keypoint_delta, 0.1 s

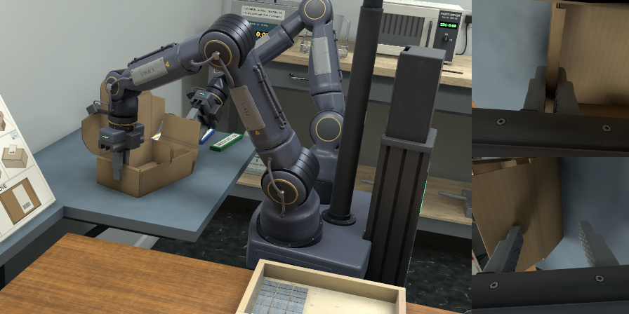R -80 537 1642, -41 63 -66, 33 78 53, 62. L -228 572 1403, -1 100 0, 53 1 85, 9. Base. Camera 617, 3 34 94, 100 -9 0

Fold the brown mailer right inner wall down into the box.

R479504467505512507501497502 L499504501501499495506499503 B500500500
